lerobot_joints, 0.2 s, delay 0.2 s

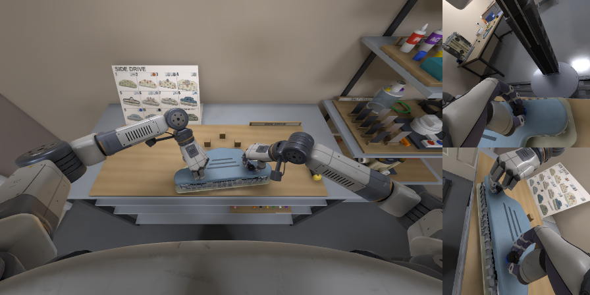R joints 32 51 -54 120 55 -57 0, 434 -121 106, 1 1 -100, 54 84 1, 19, tips 15 29 123, 21 64 125, 5 62 125, -10 43 56, -22 42 51. L joints 59 36 -77 95 102 -86 -91, 409 100 105, -1 -1 -100, 82 57 -1, 19, tips 16 -29 124, 23 -63 125, 6 -62 125, -10 -43 56, -22 -42 51. Torso joints 753. Base. Head 0 54. Camera 123 0 674, 58 0 -81, 0 -100 0
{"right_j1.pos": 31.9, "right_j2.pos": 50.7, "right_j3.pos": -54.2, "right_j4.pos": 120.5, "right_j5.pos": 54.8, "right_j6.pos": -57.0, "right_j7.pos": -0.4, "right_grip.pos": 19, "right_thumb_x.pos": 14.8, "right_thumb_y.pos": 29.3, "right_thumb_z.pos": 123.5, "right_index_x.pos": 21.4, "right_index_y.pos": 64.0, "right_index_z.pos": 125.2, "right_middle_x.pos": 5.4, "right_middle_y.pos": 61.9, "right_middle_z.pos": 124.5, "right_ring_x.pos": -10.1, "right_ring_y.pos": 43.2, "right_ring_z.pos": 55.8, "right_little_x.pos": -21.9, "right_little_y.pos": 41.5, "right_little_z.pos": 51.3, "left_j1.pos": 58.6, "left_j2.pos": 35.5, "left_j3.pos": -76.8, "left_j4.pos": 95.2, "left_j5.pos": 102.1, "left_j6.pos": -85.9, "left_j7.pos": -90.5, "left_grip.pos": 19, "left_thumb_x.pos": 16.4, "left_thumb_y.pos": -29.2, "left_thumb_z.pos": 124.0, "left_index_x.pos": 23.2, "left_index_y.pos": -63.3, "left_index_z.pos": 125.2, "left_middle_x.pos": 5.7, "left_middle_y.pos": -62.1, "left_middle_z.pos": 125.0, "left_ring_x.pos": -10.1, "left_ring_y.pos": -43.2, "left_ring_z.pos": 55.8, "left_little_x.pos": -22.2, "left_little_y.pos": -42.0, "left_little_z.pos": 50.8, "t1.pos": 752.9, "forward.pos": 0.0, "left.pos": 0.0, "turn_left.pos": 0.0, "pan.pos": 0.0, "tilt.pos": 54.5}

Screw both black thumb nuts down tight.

{"right_j1.pos": 31.6, "right_j2.pos": 50.7, "right_j3.pos": -54.1, "right_j4.pos": 121.0, "right_j5.pos": 53.9, "right_j6.pos": -57.3, "right_j7.pos": 0.8, "right_grip.pos": 3, "right_thumb_x.pos": 30.1, "right_thumb_y.pos": 68.8, "right_thumb_z.pos": 103.3, "right_index_x.pos": 20.1, "right_index_y.pos": 38.4, "right_index_z.pos": 114.4, "right_middle_x.pos": 5.4, "right_middle_y.pos": 45.3, "right_middle_z.pos": 117.4, "right_ring_x.pos": -10.2, "right_ring_y.pos": 43.5, "right_ring_z.pos": 55.5, "right_little_x.pos": -21.2, "right_little_y.pos": 40.7, "right_little_z.pos": 52.2, "left_j1.pos": 58.7, "left_j2.pos": 35.5, "left_j3.pos": -76.8, "left_j4.pos": 95.2, "left_j5.pos": 102.0, "left_j6.pos": -86.1, "left_j7.pos": -90.8, "left_grip.pos": 4, "left_thumb_x.pos": 9.7, "left_thumb_y.pos": -69.0, "left_thumb_z.pos": 104.1, "left_index_x.pos": 19.8, "left_index_y.pos": -40.7, "left_index_z.pos": 116.0, "left_middle_x.pos": 5.3, "left_middle_y.pos": -43.8, "left_middle_z.pos": 115.9, "left_ring_x.pos": -10.6, "left_ring_y.pos": -42.8, "left_ring_z.pos": 55.5, "left_little_x.pos": -21.5, "left_little_y.pos": -41.3, "left_little_z.pos": 50.5, "t1.pos": 752.9, "forward.pos": 0.0, "left.pos": 0.0, "turn_left.pos": 0.0, "pan.pos": -0.2, "tilt.pos": 54.4}
